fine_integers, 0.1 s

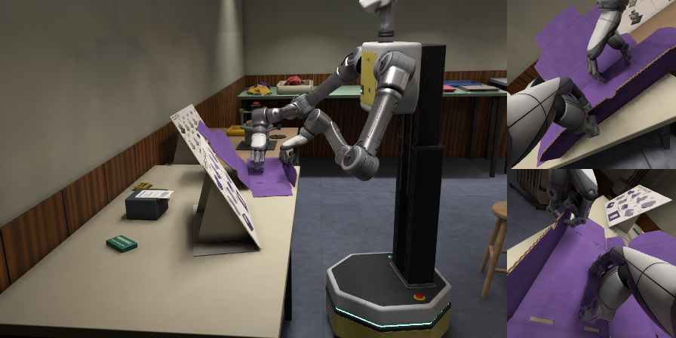R 573 -62 803, 0 0 -100, 22 98 0, 75, tips 11 6 133, 25 96 136, 6 97 135, -11 98 131. L 462 54 831, 5 0 -100, -100 7 -5, 0, tips 19 -44 122, 19 -58 123, 7 -49 67, -11 -46 61. Base. Camera 695 1998 1385, -4 -96 -28, -100 5 -3
57316,-6178,80338,3475,31214,36,7476,1127,564,13347,2466,9628,13554,616,9690,13537,-1110,9753,13143,46245,5353,83067,-21193,22706,-575,0,1858,-4391,12196,1938,-5813,12320,672,-4866,6726,-1062,-4596,6057,0,0,0

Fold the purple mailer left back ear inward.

57278,-6260,79247,3478,31215,33,7451,1115,595,13347,2469,9619,13557,612,9708,13538,-1113,9802,13143,46246,5369,83091,-21195,22716,-557,5,1859,-4540,12092,1942,-5613,12220,668,-4873,6771,-1059,-4524,6094,0,-2,-2
